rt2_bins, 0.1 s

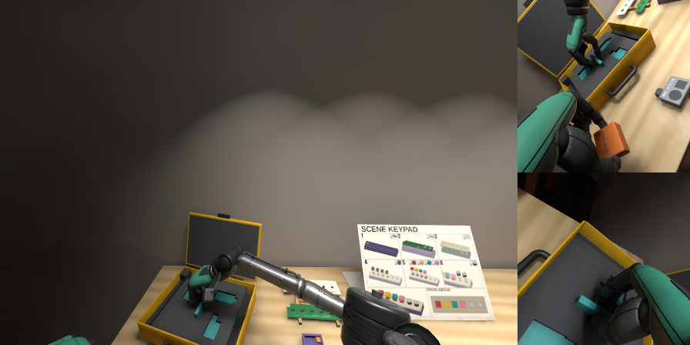R 563 40 867, 2 1 -100, 51 86 2, 7, tips 15 34 124, 24 56 125, 7 56 124, -10 43 56, -22 42 51. L 386 250 928, 0 2 -100, -71 71 1, 27, tips 14 -16 124, 15 -70 125, 6 -45 63, -10 -43 56, -22 -42 51. Base. Camera 117 -23 1423, 93 -25 -28, -25 -97 1

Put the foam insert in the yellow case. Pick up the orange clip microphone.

0 128 128 128 128 128 128 255 128 128 128 128 128 128 128 128 128 128 128 128 128 128 128 128 128 128 128 128 128 224 128 128 128 128 128 128 128 128 128 128 128 128 128 128 128 128 128 128
